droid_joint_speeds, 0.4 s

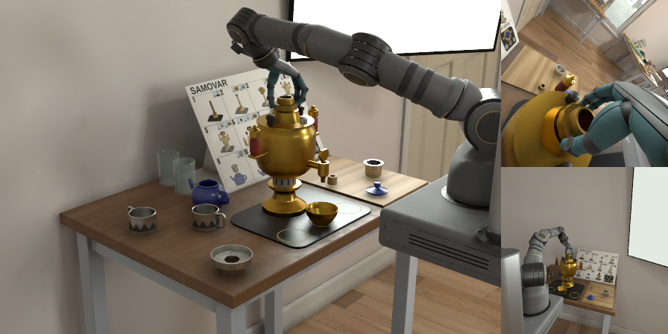R joints -36 63 -63 45 17 104 107, 552 26 278, 1 -1 -100, -41 -91 0, 50, tips 14 8 105, 21 70 105, 5 72 106. Torso joints 566. Base. Camera -526 1292 730, 64 -68 -35, -73 -68 -1

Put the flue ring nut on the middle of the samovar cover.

[0.02, 0.01, 0.01, -0.03, 0.00, 0.01, -0.01, 0.38, 0.002, -0.046, 0.005, 0.004, 0.028, 0.002, 0.001, 0.026, 0.006, 0.000, 0.000, 0.000, 0.000]
